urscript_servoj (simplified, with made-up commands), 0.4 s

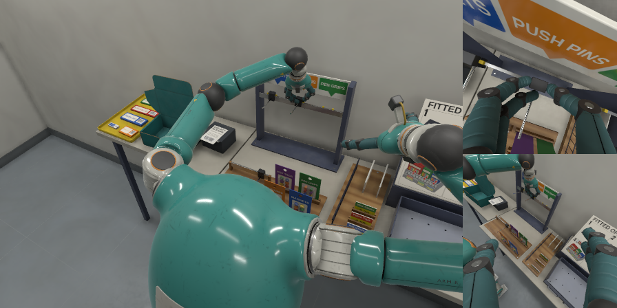R joints 51 94 46 132 -59 93 -65, 270 -240 507, 72 44 -54, 64 -73 24, 126, tips 0 -75 146, 12 74 147, -12 74 147. L joints 104 36 -58 67 -114 94 -21, 658 84 283, 43 6 -90, 32 -94 9, 16, tips 0 18 145, 12 -21 147, -12 -9 144. Torso joints 462. Base. Camera -371 -276 983, 61 42 -67, 51 -86 -7
right: servoj([0.8956, 1.6465, 0.8024, 2.3089, -1.0318, 1.6245, -1.1326])
right: rq_move(0)
right: set_thumb([0.000, -0.075, 0.146])
right: set_index([0.012, 0.074, 0.147])
right: set_middle([-0.012, 0.074, 0.147])
left: servoj([1.8193, 0.6227, -1.0052, 1.1701, -1.9901, 1.6396, -0.3595])
left: rq_move(223)
left: set_thumb([0.000, 0.018, 0.145])
left: set_index([0.012, -0.021, 0.147])
left: set_middle([-0.012, -0.009, 0.144])
set_torso([0.462])
set_base([0.000, 0.000, 0.0000])

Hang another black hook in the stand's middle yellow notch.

left: rq_move(194)
left: set_thumb([0.000, 0.025, 0.145])
left: set_index([0.012, -0.025, 0.147])
left: set_middle([-0.012, -0.021, 0.145])
